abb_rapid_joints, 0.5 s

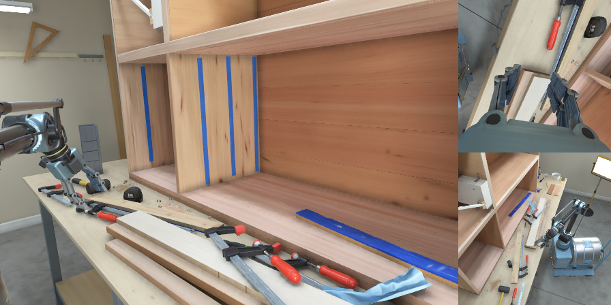R joints -48 -15 91 -23 74 144, 657 295 113, 46 -5 -89, 89 -4 46, 66. Camera 31 -602 436, 84 51 -20, 51 -86 -4
MoveAbsJ [-47.8,-14.6,91.0,-23.3,73.9,144.3], vmax, fine, tool0;
g_MoveTo 66.0;

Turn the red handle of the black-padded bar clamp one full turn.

MoveAbsJ [-51.5,-5.5,102.8,-33.3,67.5,149.7], vmax, fine, tool0;
g_MoveTo 53.6;
